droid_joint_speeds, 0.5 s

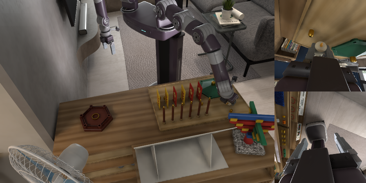R joints -13 27 30 122 1 1 12, 329 -117 170, 0 -1 -100, 0 -100 1, 94. L joints 79 93 -13 65 -41 49 -50, 56 700 51, -50 1 -86, -3 -100 0, 34. Torso joints 780. Base. Camera 928 1065 996, -40 -60 -70, -77 63 -10

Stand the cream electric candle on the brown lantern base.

[0.00, 0.00, 0.00, 0.00, 0.00, 0.00, 0.00, 0.00, -0.08, -0.78, 0.10, 0.87, 0.07, -0.27, 0.13, 1.00, 0.000, 0.000, 0.000, 0.000]
